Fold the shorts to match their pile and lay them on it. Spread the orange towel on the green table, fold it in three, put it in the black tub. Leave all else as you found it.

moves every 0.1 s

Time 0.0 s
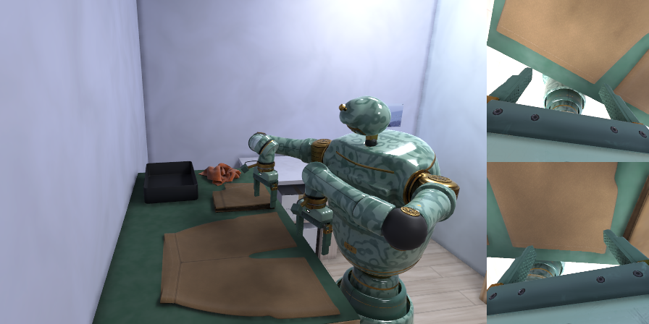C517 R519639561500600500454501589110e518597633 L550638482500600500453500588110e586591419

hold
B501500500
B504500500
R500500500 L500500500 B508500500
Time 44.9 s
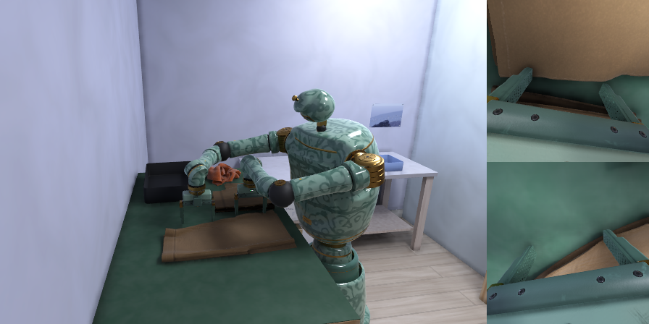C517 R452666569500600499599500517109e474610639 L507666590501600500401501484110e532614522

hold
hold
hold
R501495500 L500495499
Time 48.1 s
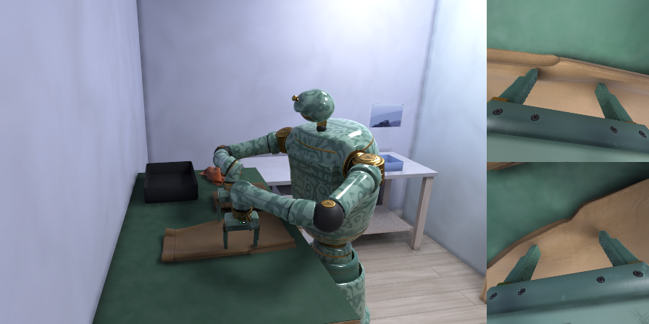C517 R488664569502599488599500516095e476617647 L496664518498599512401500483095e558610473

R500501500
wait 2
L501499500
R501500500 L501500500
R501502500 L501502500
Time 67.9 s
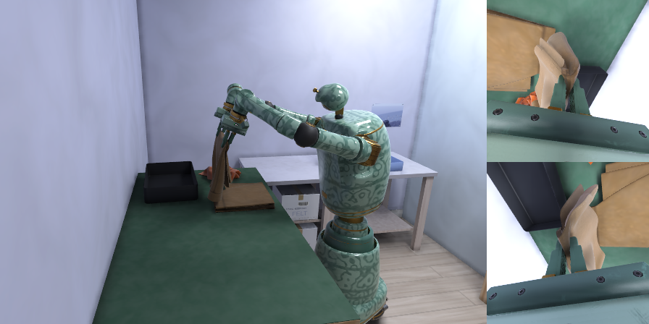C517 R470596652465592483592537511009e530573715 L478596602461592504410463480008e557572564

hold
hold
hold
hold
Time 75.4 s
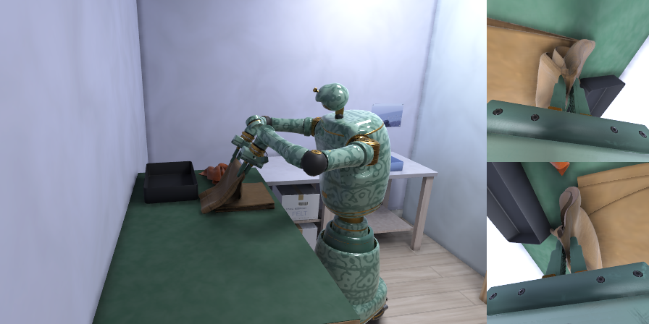C517 R487631657452585481586550508009e531597737 L495631607448586501416450479008e563594546

R513510503500500502500 L513511502500500502500
R513511502 L513511502
R513511502500500502500 L513511502499500502500
R513511503 L513511502
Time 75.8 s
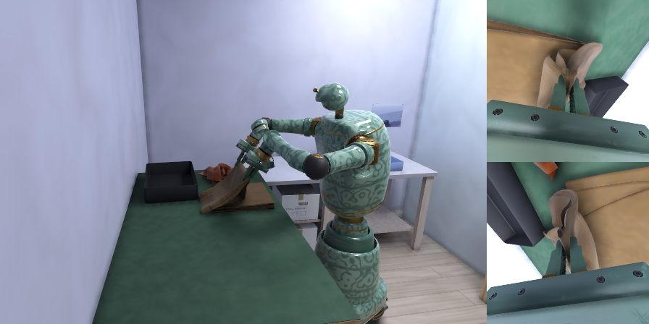C517 R492636658449584481585553508009e532599739 L501636608446584501418447479008e564597544

R514511502499500502500e502499506 L513511502500500502500
R513511502 L513511502500500502500
R513511503500501501500 L513511502
R513511503500501502500 L513510502499499502500e503498496
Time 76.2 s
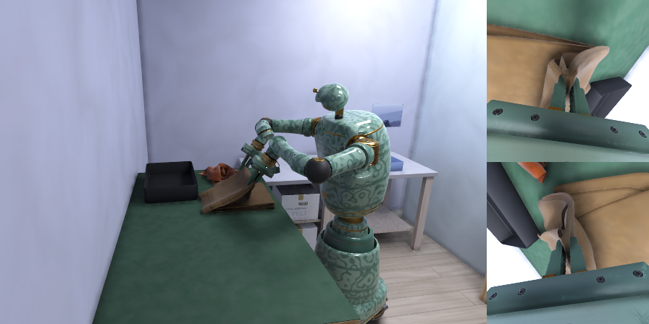C517 R498641659447583481583555507009e533600742 L506641609444583500419445479008e566600542

R514510502500500502500e502501504 L513510502499499503500e502496497
R514510502499500502500e501496503 L514510502500500503500e503496497
R513511502499500503500e501498503 L514511502500500502500e502496498
R513510502500500503500e501498502 L513510502500500502500e501498499
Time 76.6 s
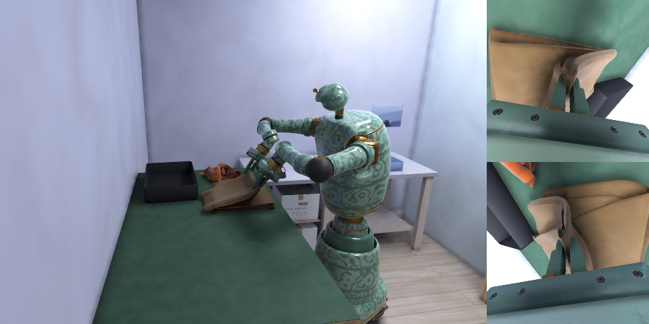C517 R503646660444580480581558507008e534600743 L512646609441581499421442479008e567598541

R514510503500501502500e500495500 L513510502499500502500e500498500
R514510502499501502500e499488499 L514510502499499502500e498494501
R514511502499500503500e497477495 L514510503500499503500e496482505
R514510502e496466489 L514510503500500503500e495470509
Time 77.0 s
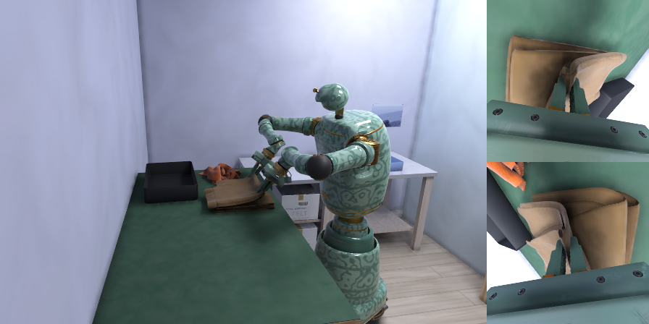C517 R509651660440578480579562506008e533594742 L517651611437578498424439479008e566594542

R513508501500500502500e497461483 L513509502499500502500e493465513
R511507502e498462480 L511507501e493467517
R508506503500501501500e499471484 L508505500500500501500e495475514
R504503503e500481488 L505503499e498484510
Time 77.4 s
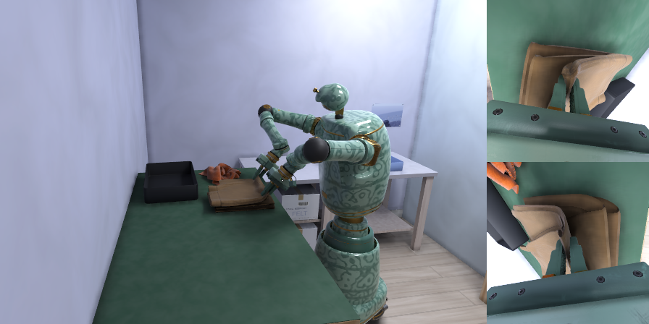C517 R513655661438576480577564505008e532579735 L522655611435576498426436479008e563581548

Re501490493
R502500500
R501500500
hold
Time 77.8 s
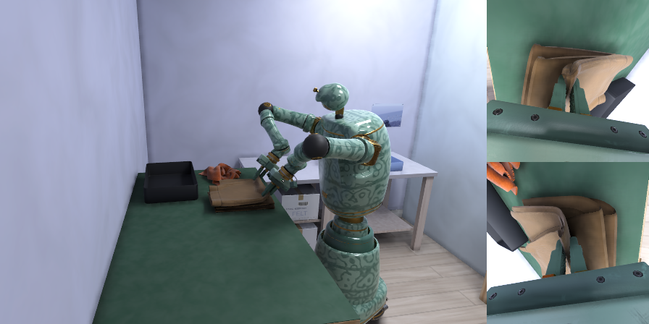C517 R514655661438576480577564505008e532577733 L522655611435576498426436479008e563579549

hold
hold
L501500501
R502500501e500497499 L502500501e498497506
R504501502e501492496 L504500502e497493508
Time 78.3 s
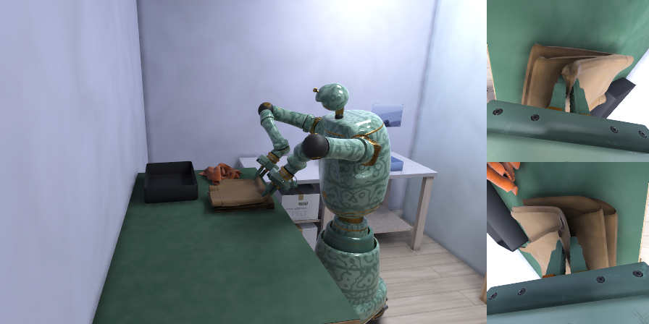C517 R514655661438576480577564505009e532576733 L522655611435576498426436479008e563578550

R505501503e501489494 L505501503e497492509
R505500503e502487493 L505501503e497492509
R505501503e502487492 L505501503e497491510
R504501502e501490494 L504501502500499500500
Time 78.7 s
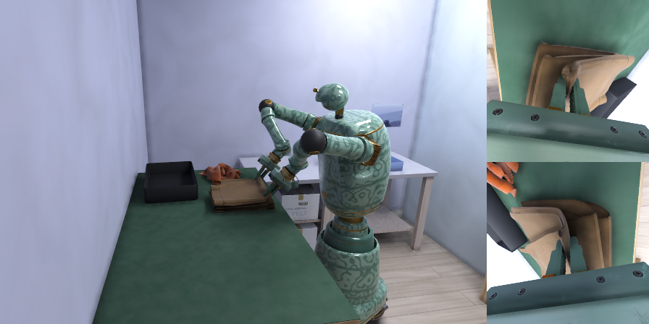C517 R516656663438576480577564505009e533571730 L524656613435576498426436479008e561575553

R503500501e501494495
Re500496499
hold
hold
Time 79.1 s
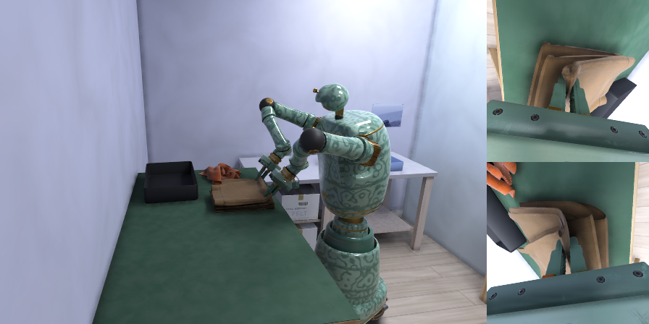C517 R516656663438576480577564505009e533570729 L525656613435576498426436479008e561575554

hold
hold
hold
hold
hold
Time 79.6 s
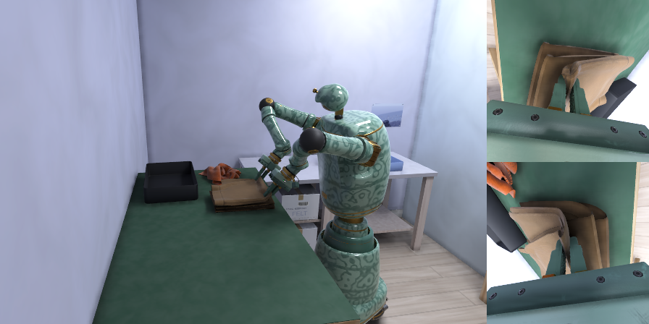C517 R516656663438576480577564505009e533570729 L525656613435576498426436479008e561574554

R501500501500500500507 L501500500500500501510
L501500500500501501507e500496503
R501499500500500500514 L501500500499501500517
R501499500 L501499500
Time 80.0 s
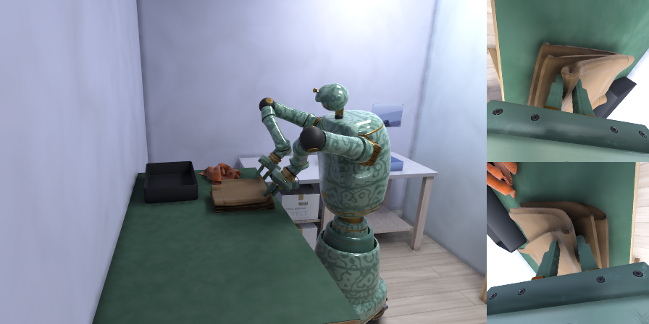C517 R516656663438576480577564505030e533570729 L525656613435576498426436480019e561573555

R501500501500501500505 L502499500500500500515
R503499501500500498500 L504500501501500498500
R507498501500500497500 L507500501501500497500
R512497502500500497500 L513497502501501496500
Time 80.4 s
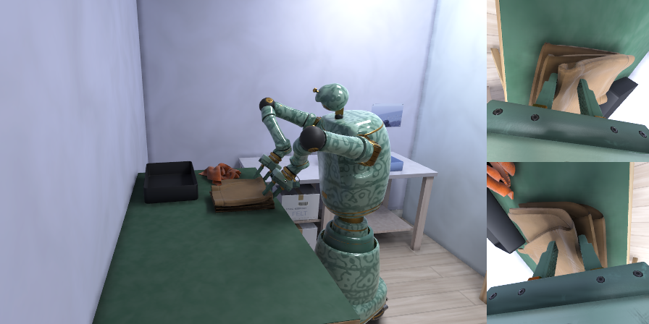C517 R518656663440577480578562505035e534569730 L526656613436577499425437480034e561573554

R516495503501499496500 L517496502501501496503
R518493503501499496500 L518494503500500496500
R518493503501499495504 L518492503500500495500e503490501
R514492503501500495500 L514491503501501495500e505489498
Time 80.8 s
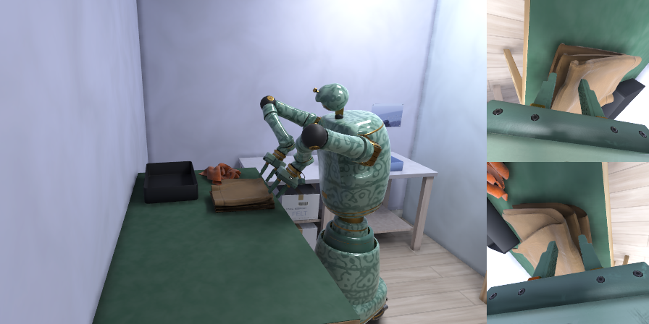C517 R525653665445581480582557507038e535567731 L534654614442581500421443480037e563570554

R510491502501500495504 L509490501501501495506
R505488500501499493500 L505488500501501493500
R502485500502499491504 L502485500501501491503
R500480500502499491500e512485512 L500480501501501491500
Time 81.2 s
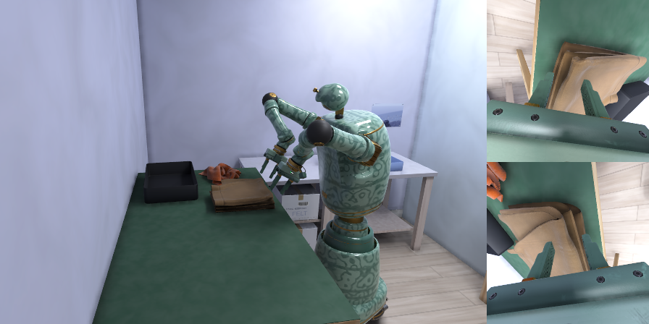C517 R528648665454587482588548508046e538563736 L536648615450587502415452480046e567566550

R498477500502499491503e513484512 L498476500502501491503
R497476500501499492500e513486511 L497476500502501492500
R496478499501499493500e509492509 L496479499501501493500
R496484499501499495500e506494506 L496484499501500495500
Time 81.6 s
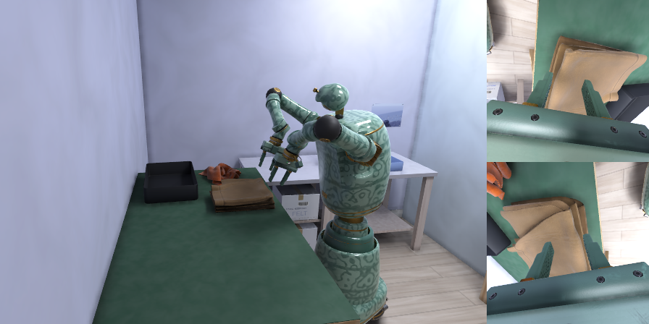C517 R526638665466592483592537511049e543557740 L535638615461592505409463481049e572561547

R498490500500499497500 L497489500501500497500
R499495500500500499500
R500498500
hold
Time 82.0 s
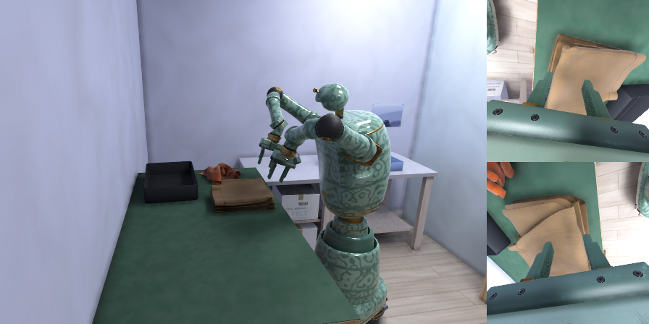C517 R525635665468593483593534511049e544556741 L534636615464593506408465480049e573561546

hold
hold
B502499500
B504496500
B507493500
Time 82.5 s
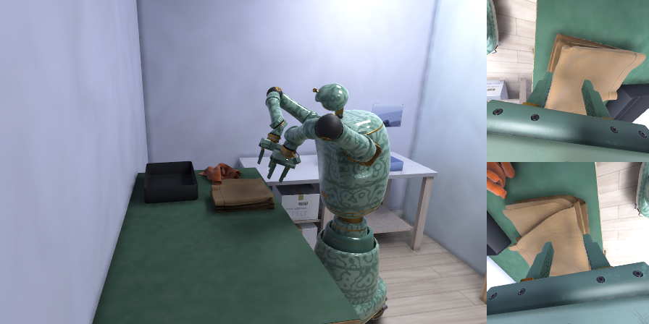C517 R525635665468593483593534511049e543556742 L533636615464593506408465480049e572561547

B510490500
B513487500
B516485500
B518484499
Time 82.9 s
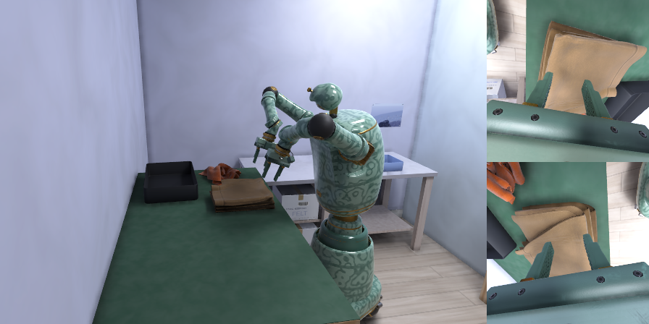C517 R518635669468593483593534511049e537556746 L527636619464593506408465480049e566561551

B520482499
B521480500
B522478500
B523478500
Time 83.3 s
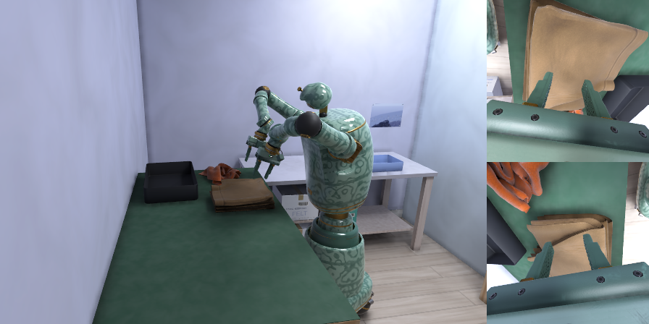C517 R508636677468593483593534511049e527556753 L516636627464593506408465480049e555561558

B524478500
B524477500
B524477499
B523479499
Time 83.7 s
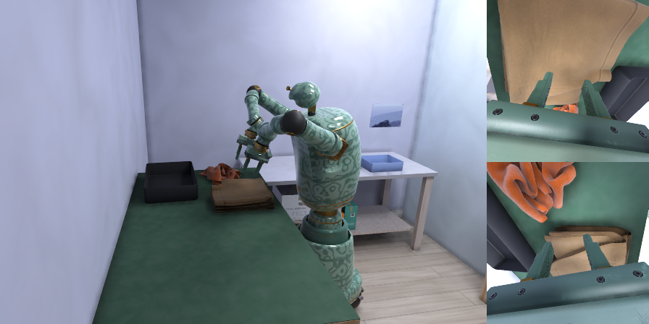C517 R496636685468593483593534511049e515556761 L504636635464593506408465480049e543561566

L501499500 B522480500
B520481500
B518482500
B516484500
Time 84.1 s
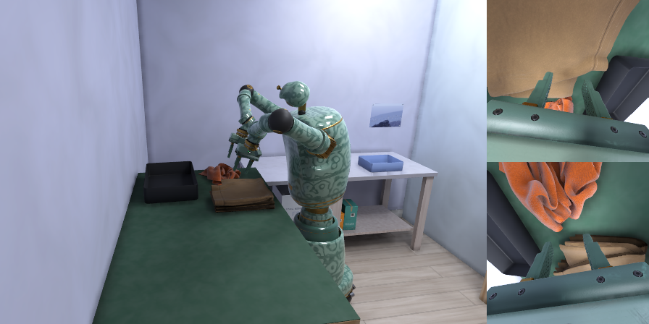C517 R485636692468593483593534511049e504556768 L494636642464593506408465481049e533561573

B514487500
B511490500
B509492500
B506494500
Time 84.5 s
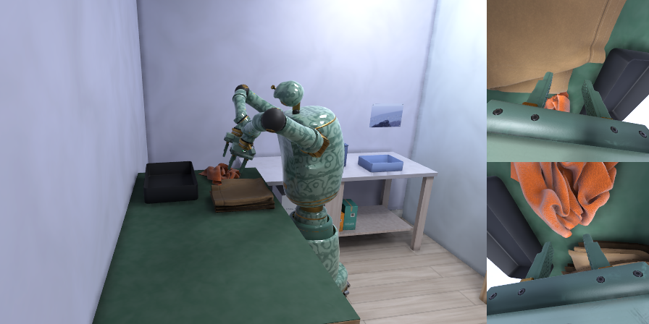C517 R479636696468593483593534511049e498556772 L488636646464593506408465480049e527561577

hold
hold
hold
hold
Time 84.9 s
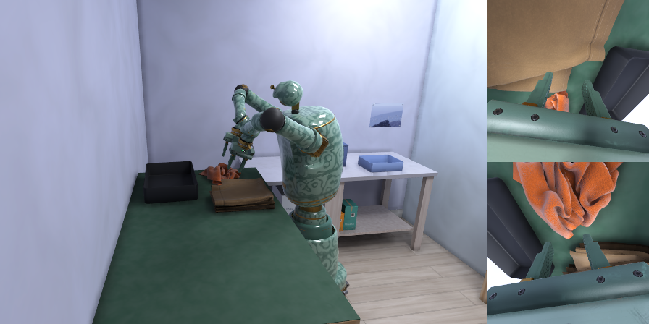C517 R479635696468593483593534511049e498556773 L487636646464593506408465480049e526561578

hold
R500499501500498500500 L500499501500502500500
R500498501501496500503 L500498501499504500503
R500498503502492499500 L500498503499507499500
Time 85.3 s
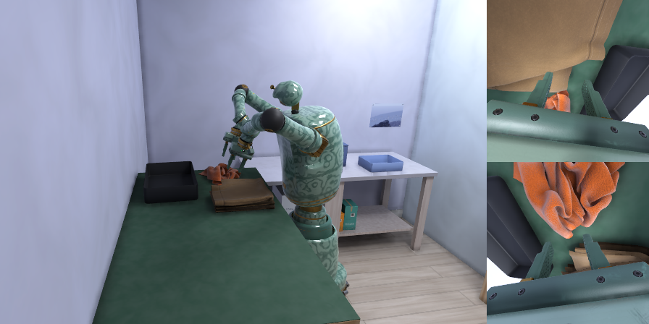C517 R479635697469593482593534514049e498556773 L487635646464593506408465483052e526560578

R499498504503488499506 L500498504499510499500
R498498505504485499500 L499497505498513499500
R498497505504484499500 L499497505498514498500
R498496505504483499500 L499497506498515498500
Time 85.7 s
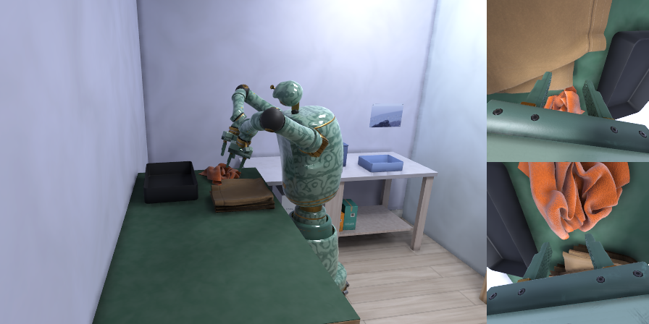C517 R478634699474595481588531535055e499557777 L487634648468594510406467502052e526560578

R498497506504483499505 L499497506498515498500
R498497506504483499500 L499497505498515499500
R498497506504483498500 L499497505498515499503
R498497506505483498500 L499497505498515498500
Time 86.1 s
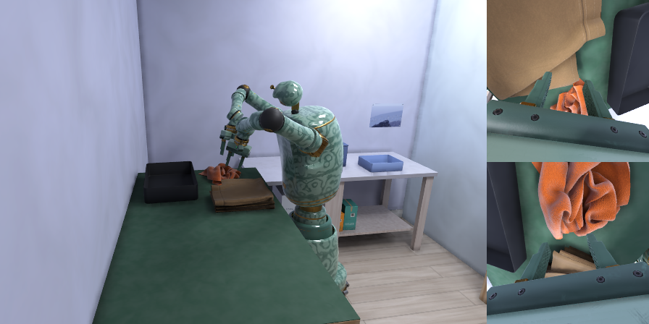C517 R477633701481596481576527559060e501557779 L486633651472595514408470524055e525561578

R498497506505483499505 L499497506497515498500
R498497506504483499500 L499496505497515498500
R498497507504483499500 L500496505498515499500
R498497507504483499500 L499497505498515499500
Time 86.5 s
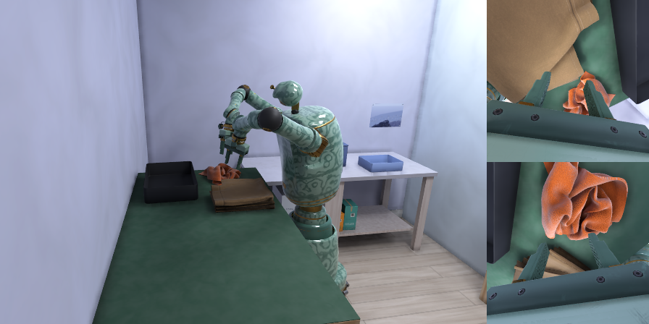C517 R475632704487598484559521578065e501557780 L485632653478596516415473546055e524560580

R498496506504483499505e502496499 L499497505498515498503
R498497506504483499500 L499497505498515498500
R498497506505483499500 L499497505498515498500
R498497507505483498500 L500497505498515498500
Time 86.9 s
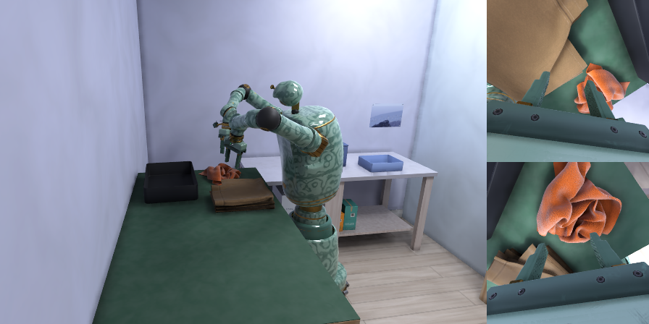C517 R474631707492599488537514592070e501556780 L485631655485597517428478566058e522560582

R497496507504483498505 L500497505498515499500
R498497507504483499500 L499496505498515499500
R498497507505482499500 L499496504498515498500
R498497507505483499500 L499497504498515498500
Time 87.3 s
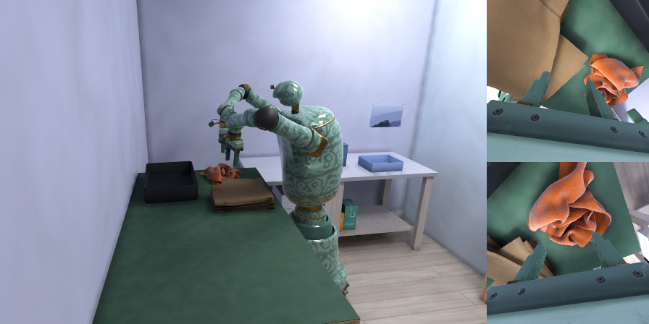C517 R473630710497600493511507599075e501556779 L484630657491598516444482581058e520560585

R497497507504483499504 L499497504498515499503
R498497506503485499500 L500497504498514499500
R498497505503487499500e497504500 L500497504498512499500
R499498504503491499500e497505501 L500498502499508499500
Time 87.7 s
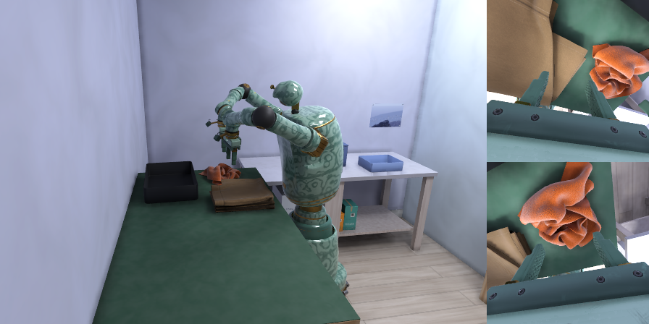C517 R472628713500600498488502599079e501556778 L484629659496599515463485592061e519560588

R499499502502495500500 L500499501499504499500
hold
L500499501500501500500
R501499501500500500500 Le501497501
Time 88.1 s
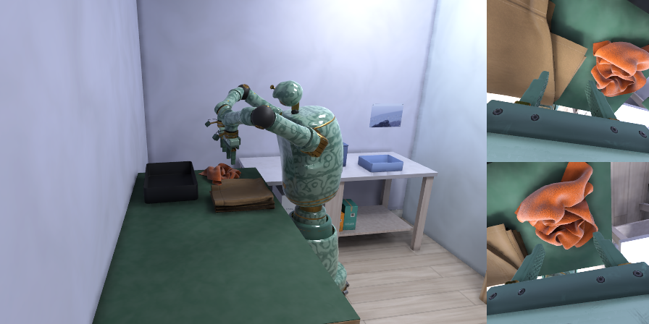C517 R472628713500600500483500599079e500556778 L483628659498599514466486593061e518560589

hold
hold
R497500501
R492500502500500500494
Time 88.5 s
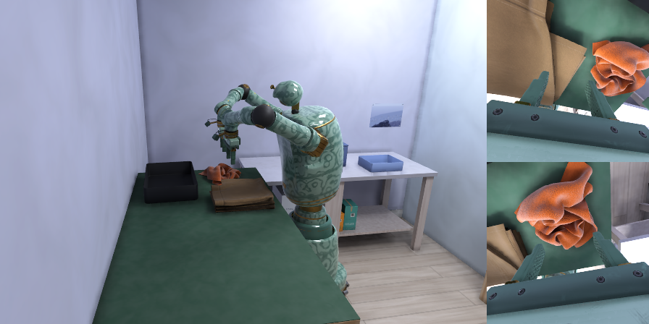C517 R471628713500600500483500599079e500556778 L483628660498599514467486593061e518559590

R486502504
R480504505500500500493
R476506506
R474508506500500500494
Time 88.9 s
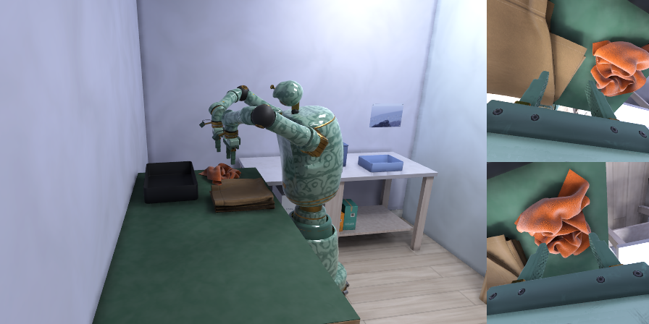C517 R463630716501600500483500599066e498558777 L483628660498599514466486593061e518559590

R474511506
R476512505500500501493
R478513505
R480514504500500501495
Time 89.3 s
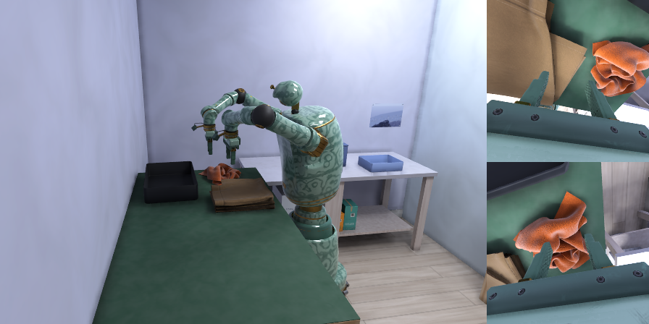C517 R452636718501600500483500599053e494563774 L483628660498599514466486593061e518559590

R483515503
R485517502500500500497
R486520502
R487522502
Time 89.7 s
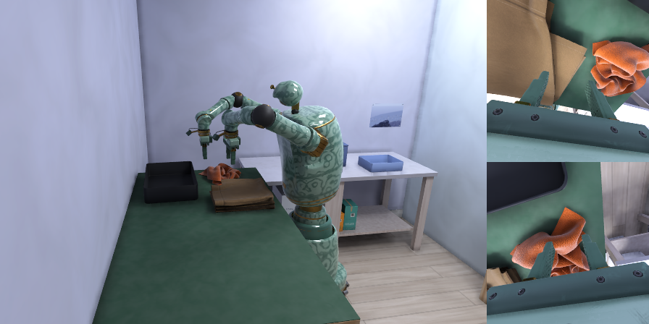C517 R444644719501600500483500599045e491568771 L483628660498599514466486593061e518559590

R490522501
R493520500499500501497
R496514500
R498508500
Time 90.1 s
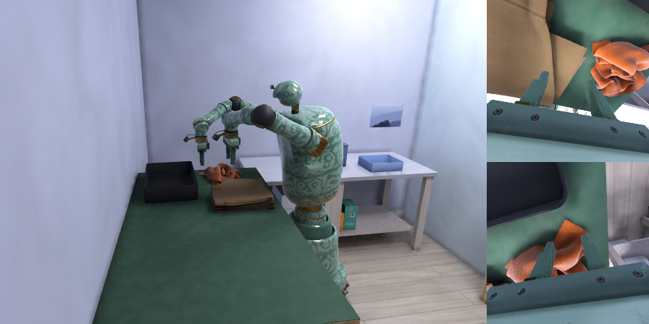C517 R441652719500600500483500599042e488573769 L483628660498599514466486593061e518559590

R499503500
hold
hold
R501501501
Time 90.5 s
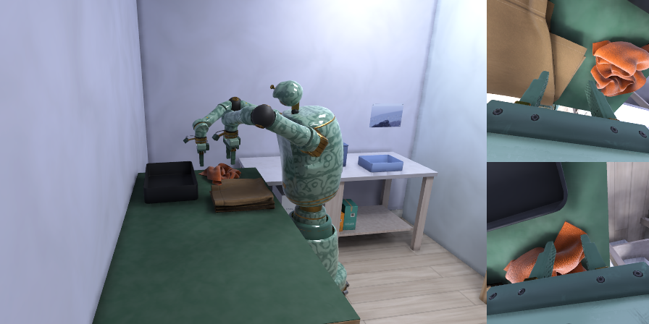C517 R440653719500600500483500599042e488574769 L483628660498599514466486593061e518559590

R501504501
R502509501
R502512501
R503515502501500500500
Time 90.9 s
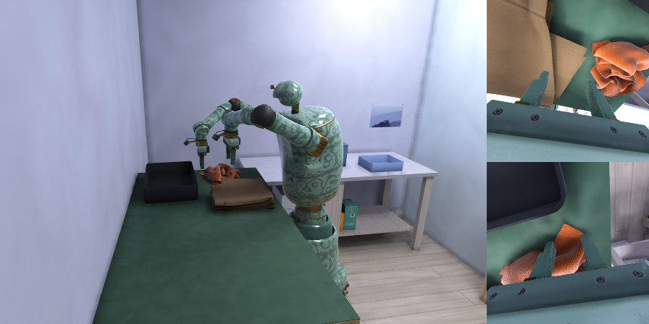C517 R441658720500600500483500599042e487576770 L483628660498599514466486593061e518559590

R504517502
R504516501
R504513501e499511504
R503509501e499509503
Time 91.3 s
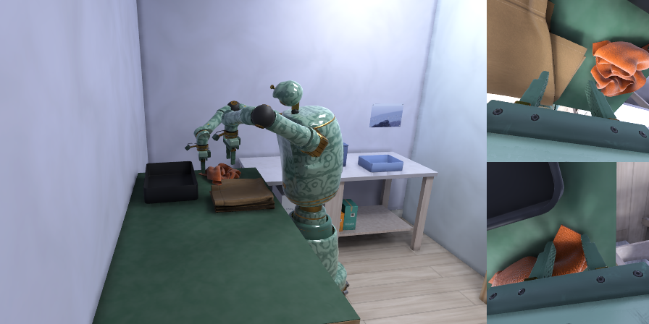C517 R442665721500600501483500599042e487580770 L483628660498599514466486593061e518559590

R502505500e500506503 L501499500
R501502500e500502501
hold
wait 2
R501500500
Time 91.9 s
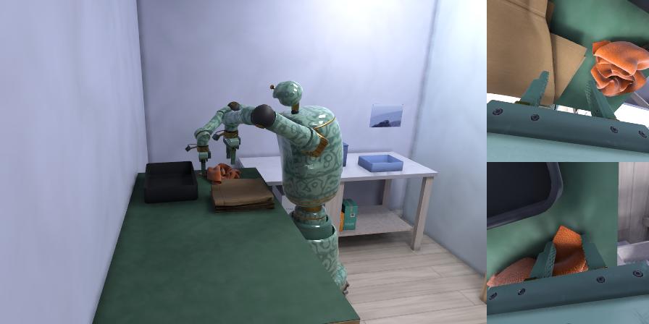C517 R442666721500600501483500599042e486581770 L483628660498599514466486593061e518559590

R501501500
R501502500
R500503500
R500503500
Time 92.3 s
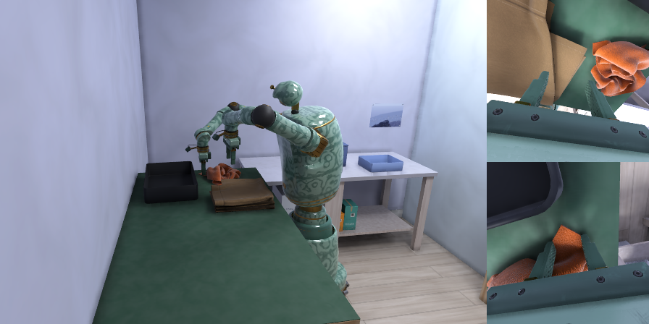C517 R442667721500600501483499599042e486582770 L483628660498599514466486593061e518559590

R501503500
hold
hold
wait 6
R500503500500500500494
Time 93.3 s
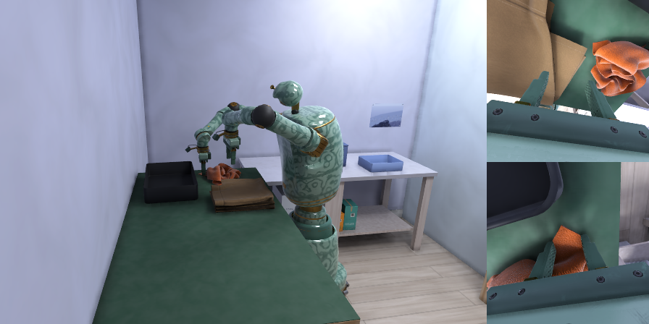C517 R442667721500600500483500599042e486582770 L483628660498599514466486593061e518559590

hold
R501502500500500500497
L500500500
R501503501500500500494
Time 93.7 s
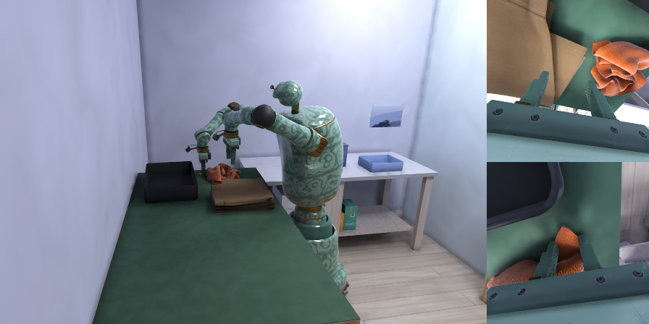C517 R442667720500600500483500599028e486582770 L483628659498599514466486593061e518559590

hold
R501502501500500500497
hold
R501503501501500500494
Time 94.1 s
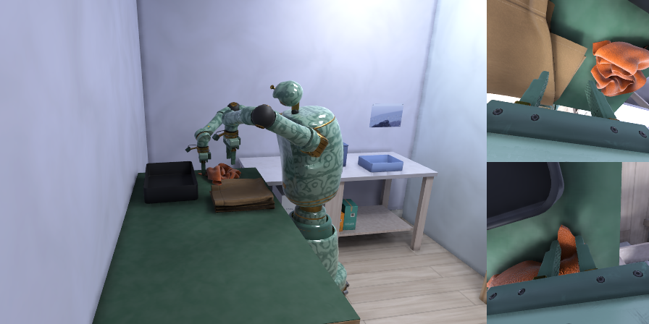C517 R442667720500600500483500599019e486582771 L483628659498599514466486593061e518560590

hold
R501503501500500499497
hold
hold
hold
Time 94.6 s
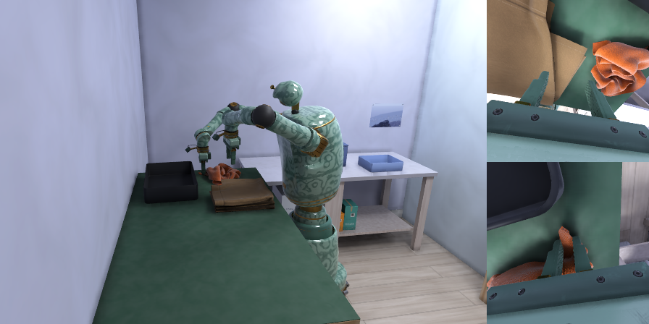C517 R442667720500600500483500599017e486582771 L483628659498599514466486593061e518559590

R501502501501500500494
hold
R501503500500500500496
hold
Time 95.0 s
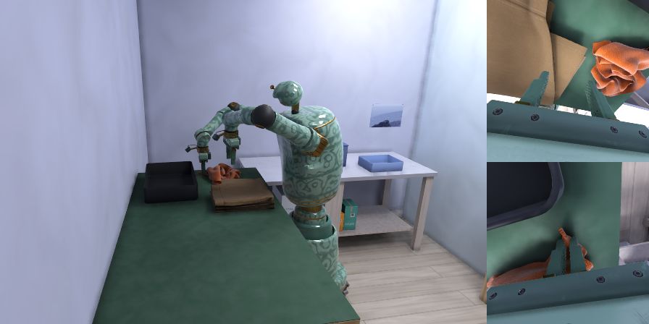C517 R442667720500600500483500599008e486582770 L483628659498599514466486593061e518559590

R501503501500500500497
hold
hold
hold
R501503501500500500497
